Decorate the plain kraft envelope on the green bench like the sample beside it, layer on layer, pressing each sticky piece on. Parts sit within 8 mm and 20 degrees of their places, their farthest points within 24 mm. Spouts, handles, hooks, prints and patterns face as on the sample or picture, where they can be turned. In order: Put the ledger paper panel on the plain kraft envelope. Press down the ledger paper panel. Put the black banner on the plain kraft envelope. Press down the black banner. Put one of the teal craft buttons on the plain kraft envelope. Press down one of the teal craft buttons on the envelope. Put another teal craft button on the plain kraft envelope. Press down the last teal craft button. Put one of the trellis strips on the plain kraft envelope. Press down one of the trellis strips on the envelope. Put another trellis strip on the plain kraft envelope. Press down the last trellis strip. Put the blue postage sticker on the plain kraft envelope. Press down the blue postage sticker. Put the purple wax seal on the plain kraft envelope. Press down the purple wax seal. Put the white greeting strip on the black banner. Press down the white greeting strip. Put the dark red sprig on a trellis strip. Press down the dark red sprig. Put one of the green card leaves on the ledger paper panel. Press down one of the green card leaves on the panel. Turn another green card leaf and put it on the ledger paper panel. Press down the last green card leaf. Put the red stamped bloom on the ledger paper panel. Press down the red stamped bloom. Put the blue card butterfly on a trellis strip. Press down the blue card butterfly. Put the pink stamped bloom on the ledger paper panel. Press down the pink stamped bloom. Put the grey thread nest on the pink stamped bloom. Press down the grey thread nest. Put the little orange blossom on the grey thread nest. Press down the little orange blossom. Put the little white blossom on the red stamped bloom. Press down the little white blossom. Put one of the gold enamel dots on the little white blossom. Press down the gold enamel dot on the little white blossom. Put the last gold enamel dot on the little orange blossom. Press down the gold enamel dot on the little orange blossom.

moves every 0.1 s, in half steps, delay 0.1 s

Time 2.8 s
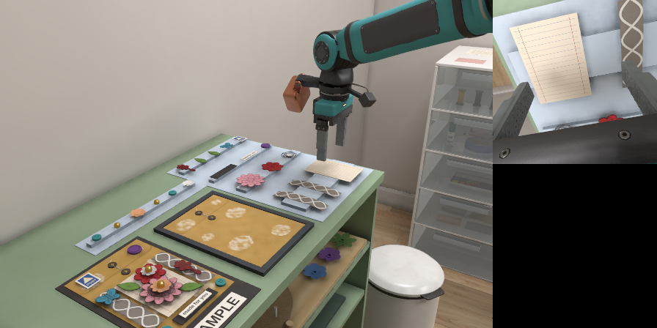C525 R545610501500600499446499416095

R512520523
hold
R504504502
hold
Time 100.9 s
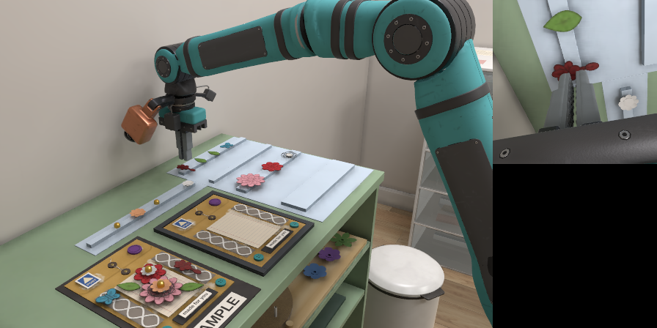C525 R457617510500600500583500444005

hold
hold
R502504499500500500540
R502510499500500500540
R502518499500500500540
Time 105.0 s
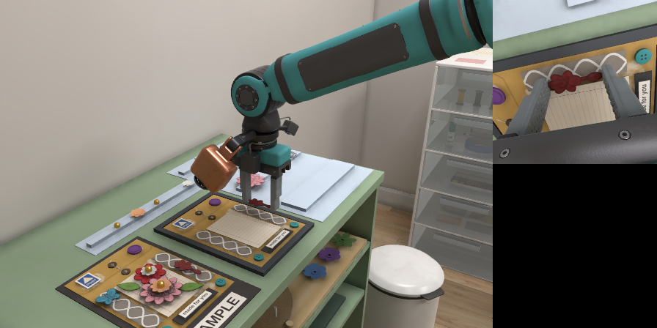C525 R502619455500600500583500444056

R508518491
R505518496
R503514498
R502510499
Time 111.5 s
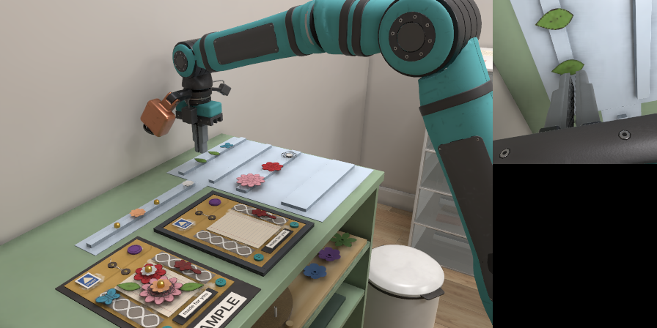C525 R466616520500600499583499444004

R498498501
hold
hold
R500504497500500500540
R500510497500500500540
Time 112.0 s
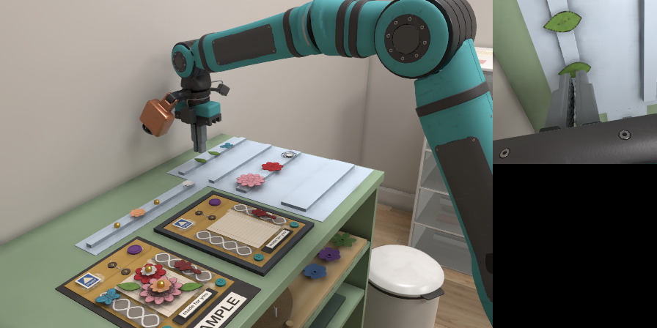C525 R465617522500600500583500444004

R500518497500500500535
R500522500
R500524500
R500522500
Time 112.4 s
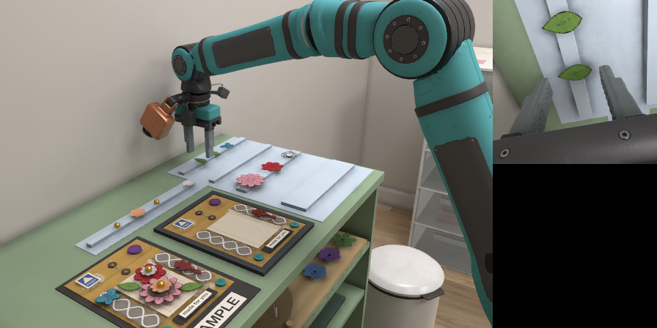C525 R465619522500600500583500444052

R500518497
R500514497
hold
hold
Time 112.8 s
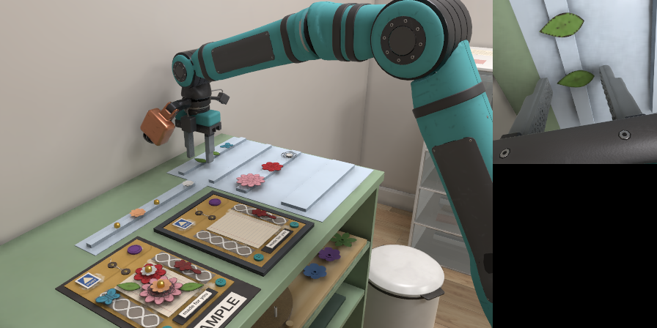C525 R465623522500600500583500444052

hold
hold
R502498499500500500484
hold
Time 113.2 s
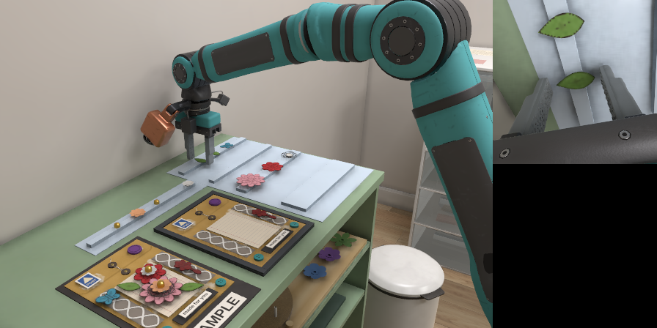C525 R465623522500600500583500444052

hold
hold
R502496499501500502495
R500488497
R501480494
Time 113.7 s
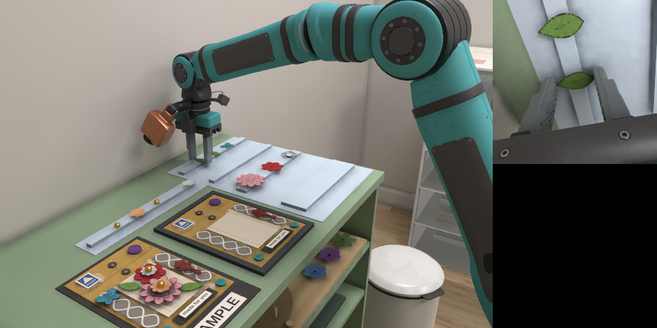C525 R465623522500600499583500444039

R505468479500496500500
R509460458500492500500
R515458429500486500500
R520460403500484500500
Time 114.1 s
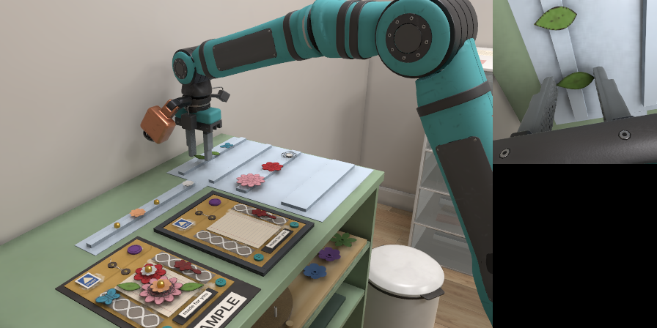C525 R465619519500600500584500446039

R527468378500484500500
R531476360500484500500
R533486349500482500500
R535492345500482500500
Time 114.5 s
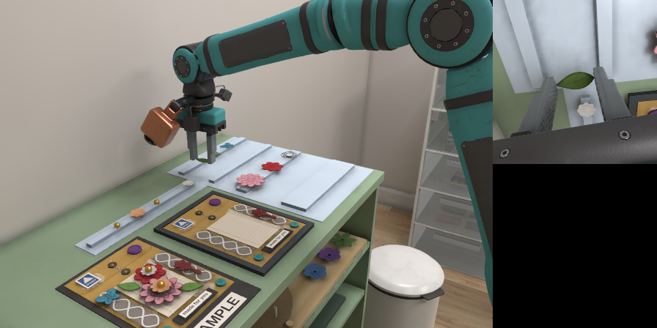C525 R469615501500600500589500453039

R535496345500482500500
R535496345499482498500
R535496345497484500500
R533498346497484500500
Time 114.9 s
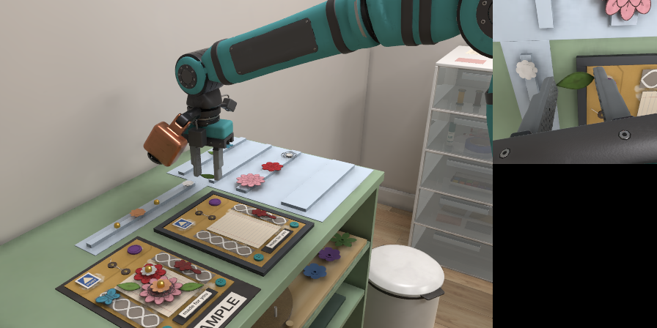C525 R474614478500600501593500462039

R532500352498484501500
R531504363500482500500
R528510383500482500500
R522518402499482498500
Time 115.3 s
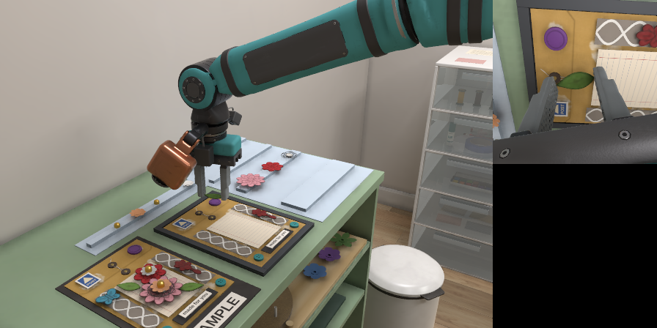C525 R479615456500600501596500471039

R517524425497482500500
R511526444498482501500
R510524463498484501500
R506520478500486500500
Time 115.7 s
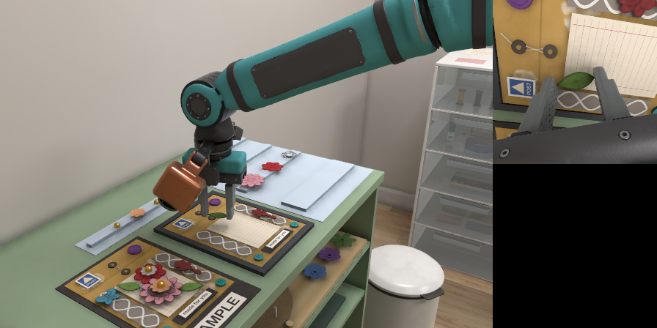C525 R481619444500600500598500480039

R503520488
R504518495
R502514499
R502510499
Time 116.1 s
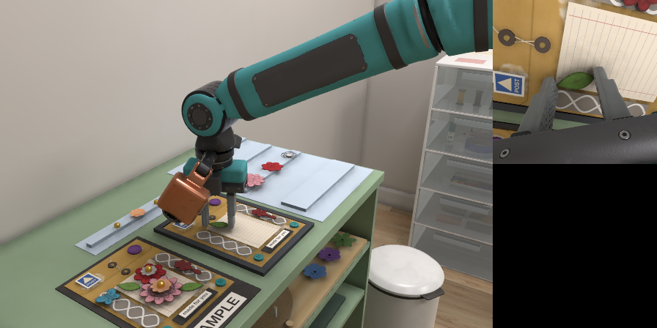C525 R481622442501600500599500485039

hold
hold
hold
hold
R502498499500500500510
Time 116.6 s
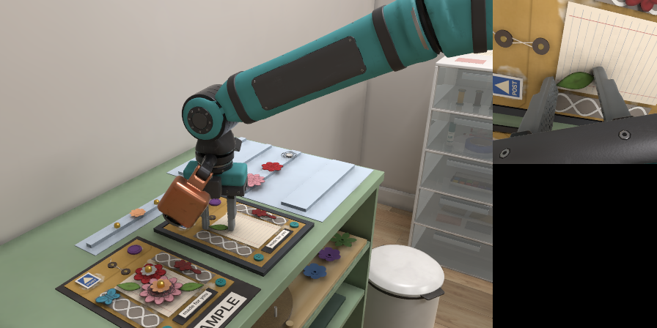C525 R481623442501600500599500485039

R502498499500500500506
hold
hold
R503494500
R503488500
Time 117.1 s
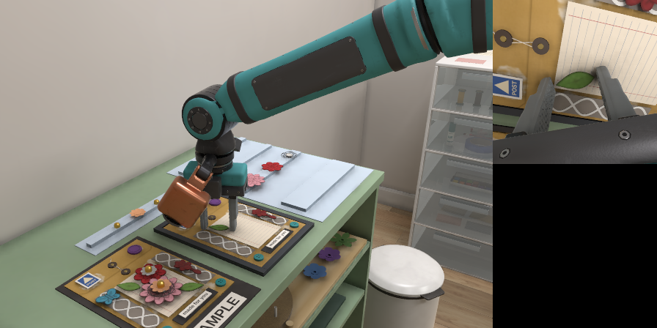C525 R481623442501600500599499485045

R501486502
R500488500
hold
hold
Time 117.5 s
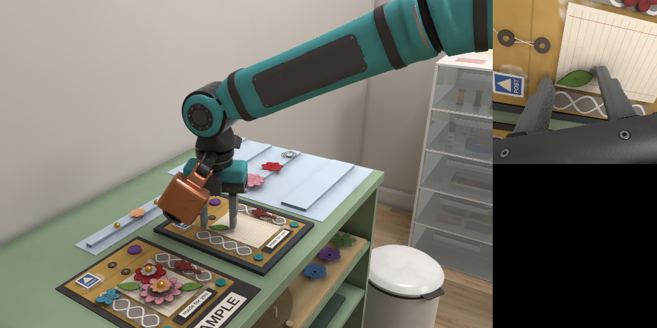C525 R481622442501600500599499485045

hold
R502498499500500500462
hold
hold
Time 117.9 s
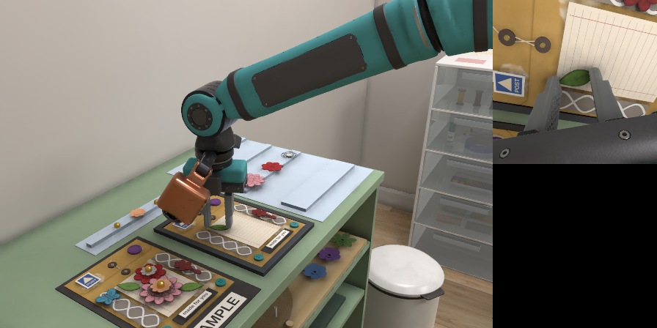C525 R481622442501600500599499485020

hold
hold
R502502499
R502508499
R502510499
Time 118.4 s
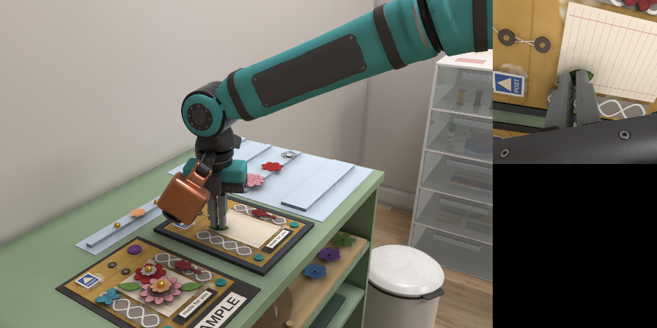C525 R481622442501600500599499485005

R502510499
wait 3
R503486500
R501468502
R501456514498504501500
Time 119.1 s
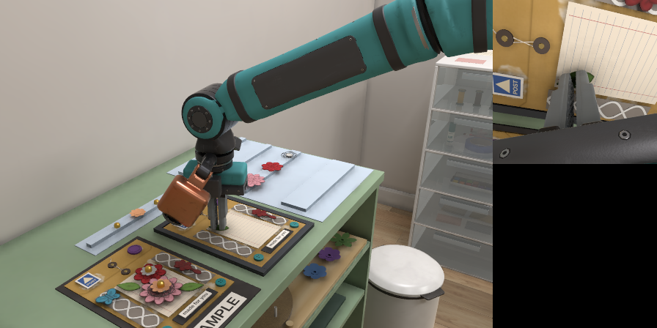C525 R481623442501600500599499485005

R500450530500508503500
R496460558500512500500
R492470583500514500500
R491480609500516500500
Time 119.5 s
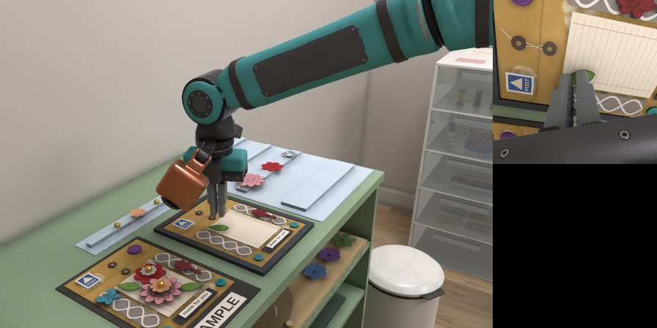C525 R481616447500600500598500481005

R488486626500516500500
R488490636500516500500
R488494638502516499500
R487498641503516500500
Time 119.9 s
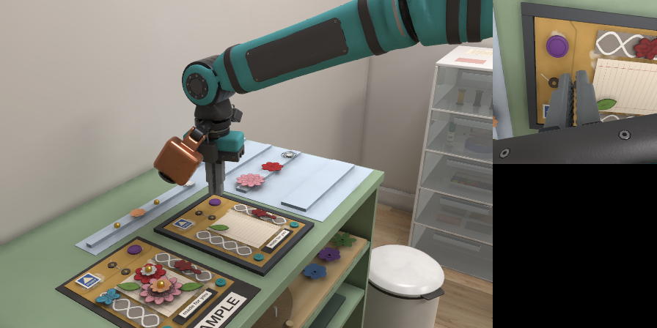C525 R479614463500600499596500474005

R487498641503516500500
R487498641503516500500
R487498641500516500500
R489498640500516500500
